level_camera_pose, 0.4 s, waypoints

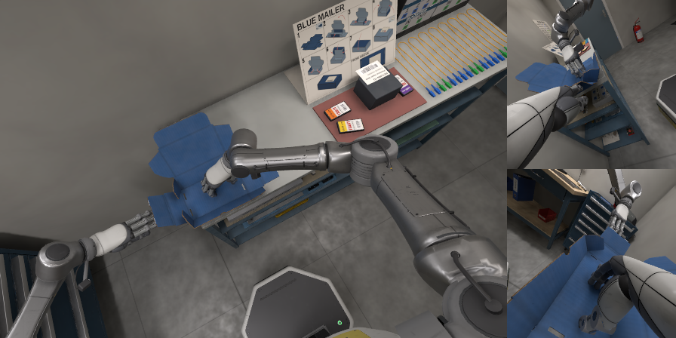R -168 888 279, -1 100 0, -89 -1 -45, 60, tips 12 13 134, 25 89 136, 7 89 135, -11 89 131. L -449 873 95, 6 100 5, -77 8 -64, 40, tips 30 -105 101, 29 -156 104, 5 -165 111, -19 -156 105. Base. Camera 1786, -6 93 36, 100 7 0
R458722320499600500411499455060t500500500i500500500m500500500r500500500 L388718274506600505423508436040t500500500i500500500m500500500r500500500 B500500500

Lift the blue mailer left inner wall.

R458724320499600500411499455058t500502501i500499500m499502500 L396712282507600504415508449041i500499499m500499498
